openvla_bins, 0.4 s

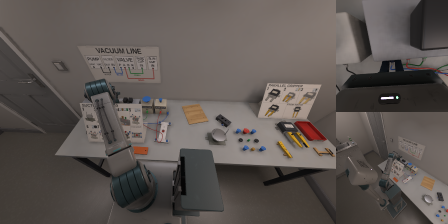R -419 -6 1000, 1 53 85, 100 3 -4, 14. Base. Head -87 48. Camera 790, 0 -67 -75

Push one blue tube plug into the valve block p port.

129 125 131 130 129 128 0 128 128 128 128 128
